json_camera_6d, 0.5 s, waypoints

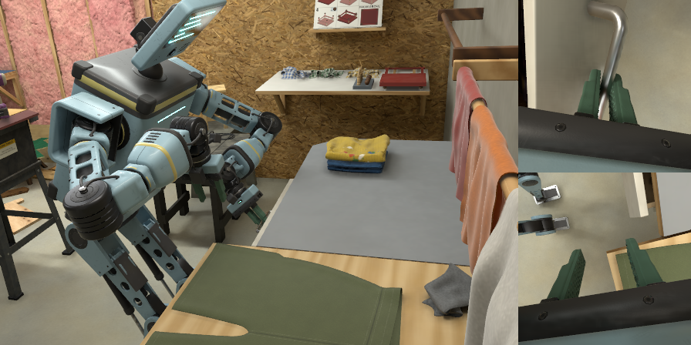R -124 64 1323, 22 80 56, 94 -2 -34, 50. L 17 166 1613, 66 75 2, -67 58 46, 12. Base. Camera 1512, -7 -92 -38
{"right": {"position": [-0.124, 0.064, 1.323], "rotation": [0.260, -0.602, 0.755, 0.939, -0.023, -0.342], "gripper": 0.050}, "left": {"position": [0.017, 0.166, 1.613], "rotation": [-0.336, 0.317, -0.887, -0.673, 0.578, 0.462], "gripper": 0.012}, "base": [0.000, 0.000, 0.000]}

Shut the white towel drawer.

{"right": {"position": [-0.124, 0.064, 1.323], "rotation": [0.260, -0.602, 0.755, 0.940, -0.023, -0.342], "gripper": 0.050}, "left": {"position": [0.028, 0.166, 1.610], "rotation": [-0.344, 0.320, -0.883, -0.666, 0.580, 0.469], "gripper": 0.009}, "base": [0.000, 0.000, 0.000]}
